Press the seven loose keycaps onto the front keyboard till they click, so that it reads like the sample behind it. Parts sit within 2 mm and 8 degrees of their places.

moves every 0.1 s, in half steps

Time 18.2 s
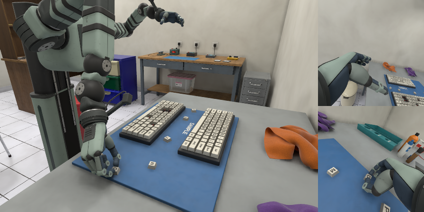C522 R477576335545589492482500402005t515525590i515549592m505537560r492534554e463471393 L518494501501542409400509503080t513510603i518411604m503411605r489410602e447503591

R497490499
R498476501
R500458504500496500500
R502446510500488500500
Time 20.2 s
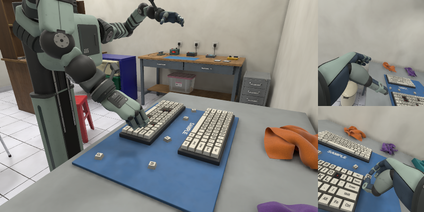C522 R489562365527589536580500440005t515525591i515549592m505537560r492534554e442457378 L518494501501542409400509503080t513510603i518411604m503411605r489410602e447503591

R514498535500462500500
R514498535500462500500
R514500535500462500500e516512501
R514500535500462500500
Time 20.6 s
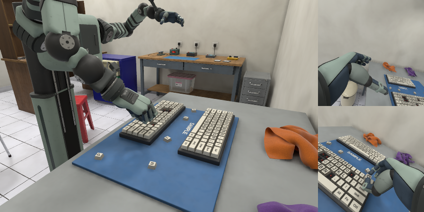C522 R492562373516589542594500465005t515525591i515549592m505537560r492534554e443459377 L518494501501542409400509503080t513510603i518411604m503411605r489410602e447503591

R514500535500462500500
R515500537500462500500
R515498537502462499500
R515500537500462500500
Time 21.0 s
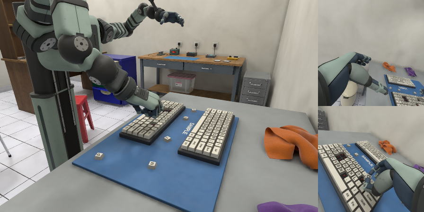C522 R495562381503589545600500494005t515525591i515549592m505537560r492534554e447461378 L518494501501542409400509503080t513510603i518411604m503411605r489410602e447503591

R515500537500462500500
R515500537500462500500
R514500535500462500500
R515502537500462500500
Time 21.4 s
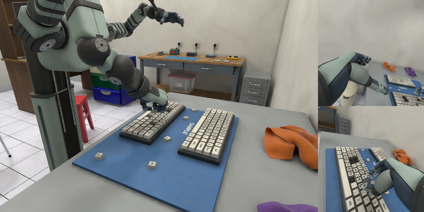C522 R499562390490589544597500523005t515525591i515549592m505537560r492534554e451465380 L518494501501542409400509503080t513510603i518411604m503411605r489410602e447503591

R513502538500462500500
R513500538500462500500
R513500538500462500500
R513502538500464500500
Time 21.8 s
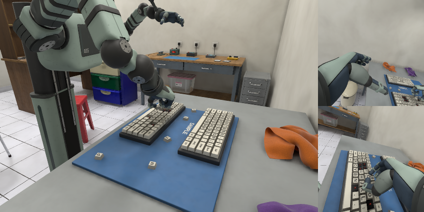C522 R501562398477589539586500550005t515525591i515549592m505537560r492534554e456469382 L518494501501542409400509503080t513510603i518411604m503411605r489410602e447503591

R513502538500464500500
R513502538500462500500
R513502538502462499500
R513502538502462499500
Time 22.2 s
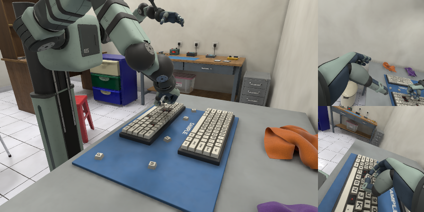C522 R504563406467589531569500573005t515525591i515549592m505537560r492534554e461475385 L518494501501542409400509503080t513510603i518411604m503411605r489410602e447503591

R510502537500462500500
R510504537500464500500
R509510529500472500500
R505518520500480500500
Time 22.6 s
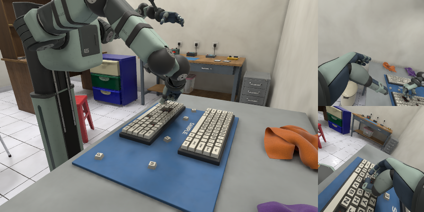C522 R507565413460589521547500588005t515525591i515549592m505537560r492534554e466484388 L518494501501542409400509503080t513510603i518411604m503411605r489410602e447503591

R501518511500488500500
R500514504
hold
R497502499
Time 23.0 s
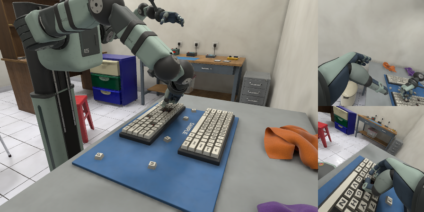C522 R508568415459589519543500590005t515525591i515549592m505537560r492534554e467488388 L518494501501542409400509503080t513510603i518411604m503411605r489410602e447503591

hold
hold
hold
R497502497
R497504497500502500500
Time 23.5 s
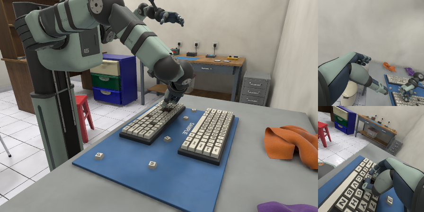C522 R508568415459589519543500590005t515525591i515549592m505537560r492534554e467488388 L518494501501542409400509503080t513510603i518411604m503411605r489410602e447503591

R497506497
R497508499
R497510499
hold
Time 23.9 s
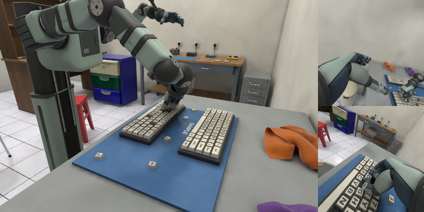C522 R508570415459589520543500590005t515525591i515549592m505537560r492534554e468489388 L518494501501542409400509503080t513510603i518411604m503411605r489410602e447503591

R497502499
Rt500501500
Ri500499500
Rt500499500i500501500
